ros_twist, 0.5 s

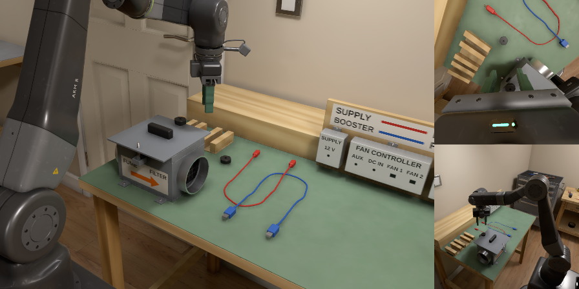R 611 15 182, 0 0 -100, -73 -68 0, 44. Base. Camera -202 -552 588, 74 48 -47, 56 -82 4

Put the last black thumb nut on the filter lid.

twist: {linear: {x: 0.049, y: -0.046, z: -0.090}, angular: {x: 0.01, y: 0.00, z: 1.61}}
gripper: {position: 0.044}
cmd_vel: {linear: {x: 0.000, y: 0.000}, angular: {z: 0.000}}
